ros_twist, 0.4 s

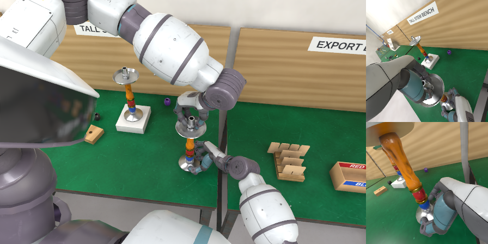R 604 -26 21, -28 72 -64, 93 37 1, 38, tips 23 18 143, 22 98 144, 9 54 93. L 603 -26 252, 1 0 -100, -28 -96 0, 22, tips 22 -37 153, 34 -79 155, 9 -80 155. Base. Camera 56 -215 865, 64 26 -73, 39 -92 1

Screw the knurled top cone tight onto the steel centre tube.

right_twist: {linear: {x: 0.000, y: 0.000, z: 0.000}, angular: {x: 0.00, y: 0.00, z: 0.00}}
right_gripper: {position: 0.035}
right_thumb: {thumb_x: 0.000, thumb_y: 0.000, thumb_z: 0.000}
right_index: {index_x: 0.000, index_y: -0.004, index_z: 0.001}
right_middle: {middle_x: 0.000, middle_y: 0.000, middle_z: 0.000}
left_twist: {linear: {x: -0.003, y: -0.003, z: -0.002}, angular: {x: 0.01, y: 0.00, z: -1.53}}
left_gripper: {position: 0.006}
left_thumb: {thumb_x: 0.000, thumb_y: 0.000, thumb_z: 0.000}
left_index: {index_x: -0.002, index_y: 0.003, index_z: 0.000}
left_middle: {middle_x: 0.000, middle_y: 0.002, middle_z: -0.001}
cmd_vel: {linear: {x: 0.000, y: 0.000}, angular: {z: 0.000}}
